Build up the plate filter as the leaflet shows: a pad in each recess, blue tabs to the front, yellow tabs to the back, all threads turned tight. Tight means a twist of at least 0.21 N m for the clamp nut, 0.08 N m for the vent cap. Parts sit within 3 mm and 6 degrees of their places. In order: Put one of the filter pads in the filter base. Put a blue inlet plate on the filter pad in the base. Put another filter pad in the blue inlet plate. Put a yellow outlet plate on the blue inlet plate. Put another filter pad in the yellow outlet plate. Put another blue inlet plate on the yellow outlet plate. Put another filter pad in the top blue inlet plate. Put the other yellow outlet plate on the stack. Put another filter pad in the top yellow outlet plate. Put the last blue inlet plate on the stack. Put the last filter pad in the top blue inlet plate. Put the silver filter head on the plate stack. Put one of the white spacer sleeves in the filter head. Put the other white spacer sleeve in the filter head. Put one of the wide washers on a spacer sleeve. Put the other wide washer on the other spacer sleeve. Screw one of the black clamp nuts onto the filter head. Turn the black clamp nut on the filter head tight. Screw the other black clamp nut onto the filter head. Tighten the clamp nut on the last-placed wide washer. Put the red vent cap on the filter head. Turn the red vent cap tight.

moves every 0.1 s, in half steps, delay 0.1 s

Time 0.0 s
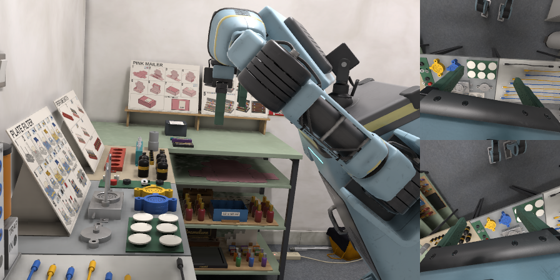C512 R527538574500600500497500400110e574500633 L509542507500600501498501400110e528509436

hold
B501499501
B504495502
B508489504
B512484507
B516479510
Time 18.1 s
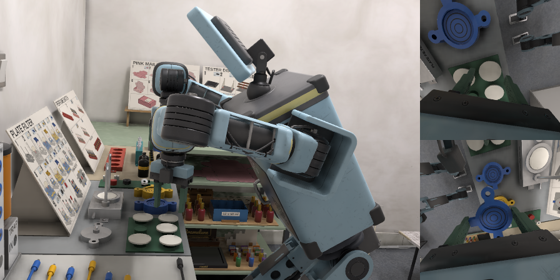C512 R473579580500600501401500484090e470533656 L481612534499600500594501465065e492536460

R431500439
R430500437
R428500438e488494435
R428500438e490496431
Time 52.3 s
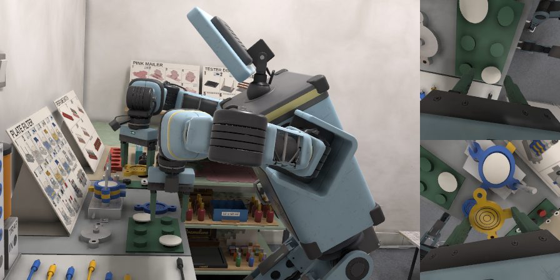C512 R452593564500600501415499553090e463545640 L482607503499600501599501514065e515538434

R474466464498462501500 L508520487
R472466468500462500500
R471468469500462500500
R467470472500462500500
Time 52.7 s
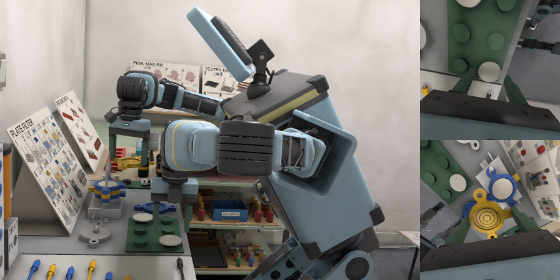C512 R446585556500600501403500524090e462542632 L485612499500600500599500514065e519541431

R465472476501462502500
R468474483501462502500
R477478489498462501500
R486486495498470501500
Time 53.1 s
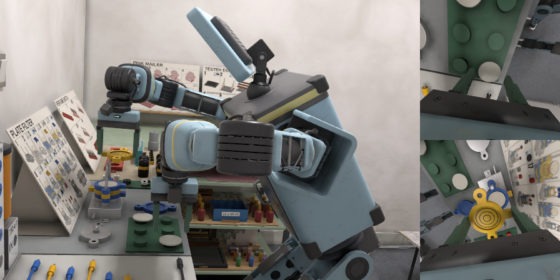C512 R439579551500600501400500495090e462540624 L485612499500600500599500515065e519541431

R494494499500486500500
hold
R500500500
hold
R489502498 L500510500
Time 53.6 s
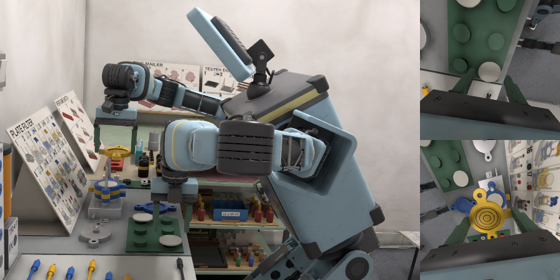C512 R438578551499600501401500486090e462539622 L485612499500600500599500515065e519541431

R472504495 L500528500
R465506493 L499536498
R475508496 L499526498e494504505
R489508498 L500512500e497496502
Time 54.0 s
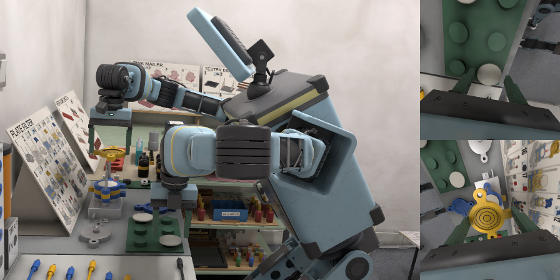C512 R434579550500600501401500486090e462540620 L485617499500600500599500515065e518543431

R497508500 Le500496500
R500512500 L500500500500500500487
R500518500 L500500500
R500530500
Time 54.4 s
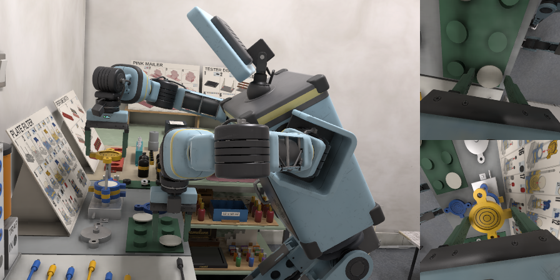C512 R432581550499600501401500486090e462541619 L485618499500600500599500515061e518543432

R500548500
R500564500
R500576500e496532508 L500500500500500500497
R502566499
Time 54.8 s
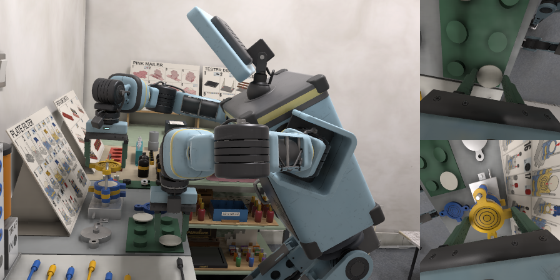C512 R432590550500600501401500486090e461546620 L485618499500600500599500514055e518543432

R500540500
R500518500
hold
hold
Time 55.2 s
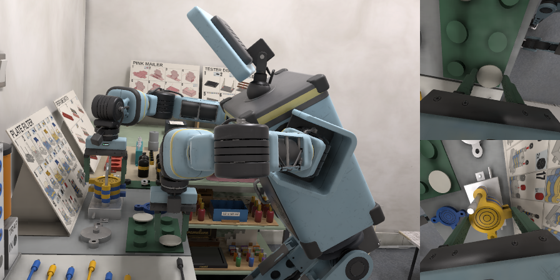C512 R432600550500600501401500486090e461550621 L485618499500600500599500514055e518543432

R500504500500500500511
hold
hold
hold
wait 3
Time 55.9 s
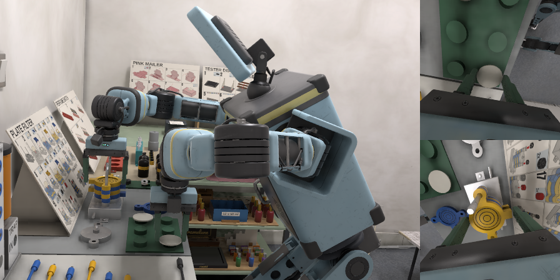C512 R432601550500600501401500486101e461550621 L485618499500600500599500514055e518543432

R500498500
R500494500
R500490500
R500486500500492500500
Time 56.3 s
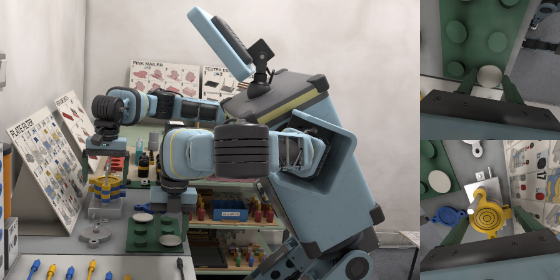C512 R432600550499600501401500486101e461550621 L485618499500600500599500514055e518543432

R500484500500476500500
R505482504500464500500
R511486509500462500500
R522488516500462500500
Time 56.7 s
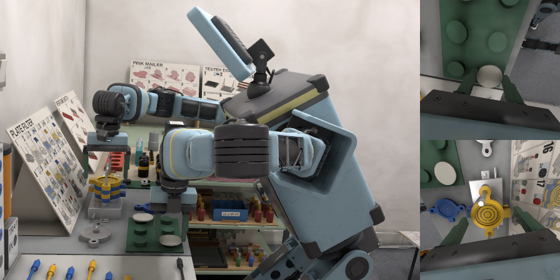C512 R432597550499600501404500471101e461548621 L485618499500600500599500514055e518543432

R536490526500460500500
R545494532500460500500
R547496535500462500500
R548498537502462499500
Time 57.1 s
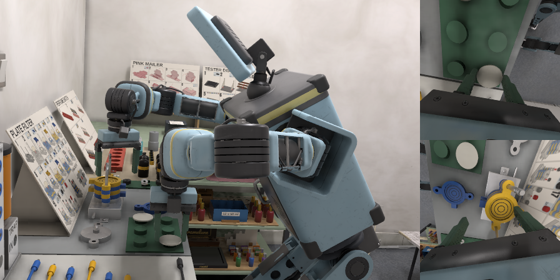C512 R440595556499600501419499442101e461548629 L485618499500600500599500514055e518543432

R548498537500462497500
R549498534500462497500 L498496501
R549498534500462500500 L498488504
R547500535500462500500 L487480519
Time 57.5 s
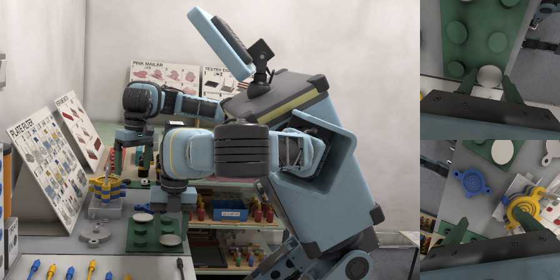C512 R451594564499600501439500421101e462548639 L485618499500600500599500515055e518542432

R547500535502462499500 L472474543
R547500535500462497500 L457470563
R547500535499462498500e510498535 L449470573
R547500535500462500500e511496539 L447468580
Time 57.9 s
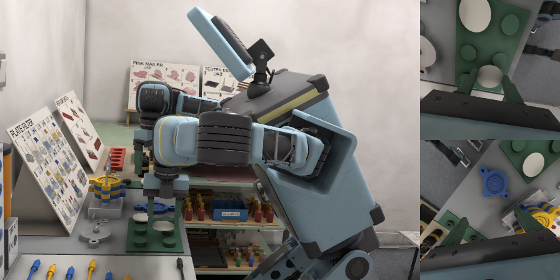C512 R460594570499600501461501408101e464549647 L479613507500600500599500514055e510539438

R547500535502462499500 L445464584
R547500535502462499500 L442464584e444478580
R547500535500462500500 L444464583e451478582
R541500530500462500500 L444466583e456480583
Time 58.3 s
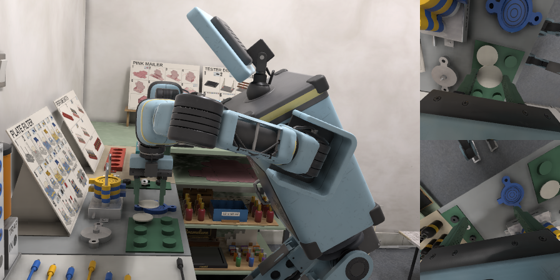C512 R471595579499600501492501400101e466549654 L466605527500600500599500515055e496535455

R530500521500462497500 L445466581e461490582
R515500511500470497500 L444468580e465494585
R505502504500486500500 L446472579e470496585
L453472568
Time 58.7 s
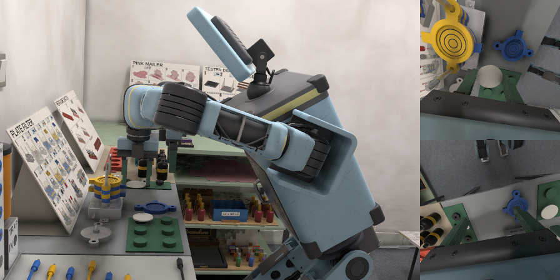C512 R477595583500600501515501401101e468550659 L455598542500600500599500515055e487532473

L467476551
L479484530501498502500
L493494510
hold
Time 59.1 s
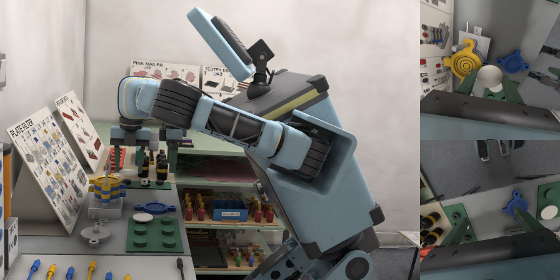C512 R477595583499600501516501401101e468550659 L447593554500600500599500515055e484532486

hold
hold
L476506498
L451510493
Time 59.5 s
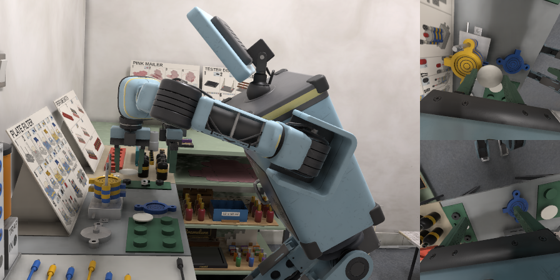C512 R477595583499600501516501401101e468550659 L447593554500600501599500515055e484531486

R500500500 L440512492
L441514490
L458516493
L476520498
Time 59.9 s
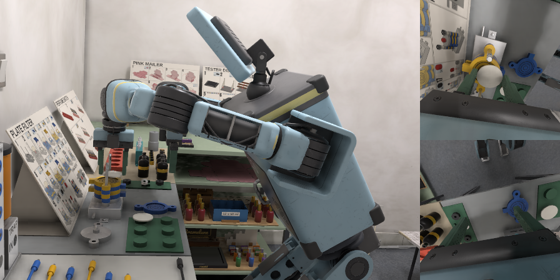C512 R477595583499600501516501401101e468550659 L435596552500600500599500515055e482535490

L490518500
L497514500
hold
hold
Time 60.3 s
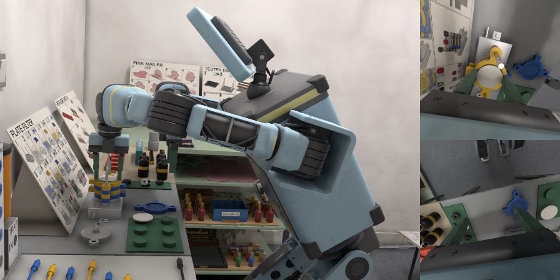C512 R477595583499600501516501401101e468550659 L433599551500600500599500515055e481538491

hold
hold
L500500500500500500510
hold
hold
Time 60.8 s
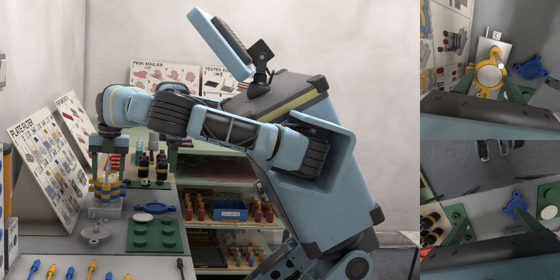C512 R477595583499600501516501401101e468550659 L433599551500600500599500515063e481538491

hold
R498508494 L502496499
R494524482 L501488494
R488538462 L504484475
R480546441 L511486447
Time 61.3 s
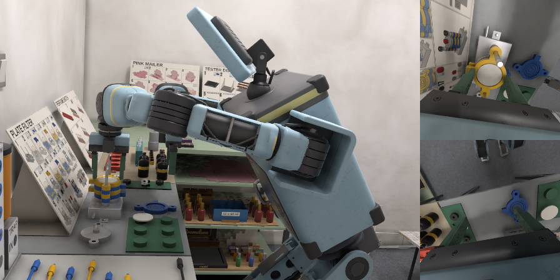C512 R476597581499600501516501401101e467551657 L433598551500600500599500515065e481538491

R476550429 L518488423
R473550425 L525492408e527484414
R479548436 L534496404e535484408
R484542454 L543496405
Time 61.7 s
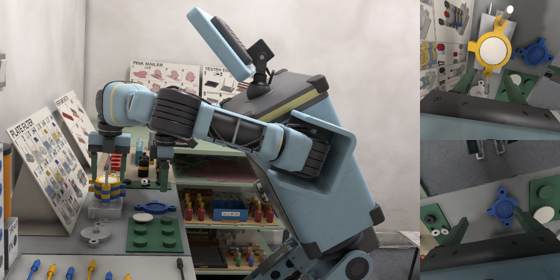C512 R472606569500600501516501401101e462557643 L436596539499600500599501515065e485535476

R491528474 L551498409
R496514491 L559500414
R499504498 L567500422
L576500431
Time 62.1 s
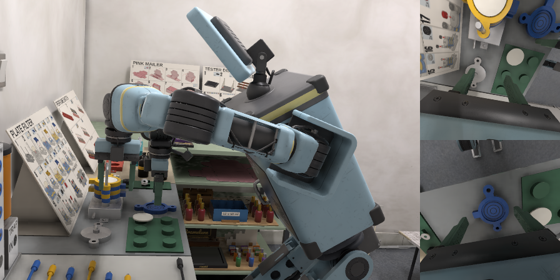C512 R469614561499600501516501401101e461561637 L448595517499600501599501515065e496534456

R500498500 L584500442e563496433
L589500453e564494439
L580500467499500498500
L559500480
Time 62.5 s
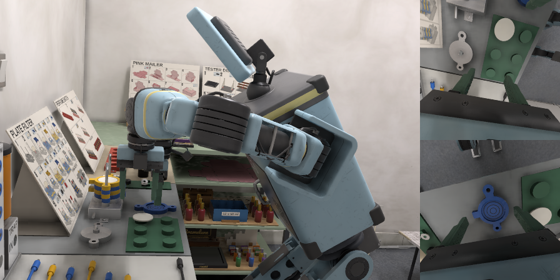C512 R469614560499600501516501401101e462561637 L465595504499600501599501515065e509533441

L533502491
L513500498
L503500500
hold
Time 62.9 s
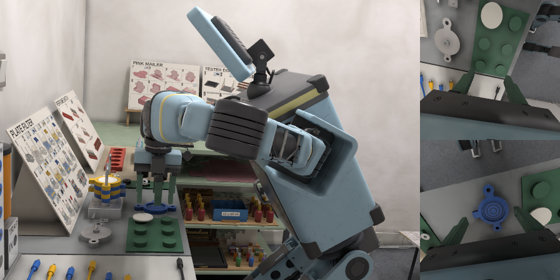C512 R469614561499600501516501401101e462560637 L474595501500600500599500515065e515534436

hold
R502522499
R502542499
R502538499
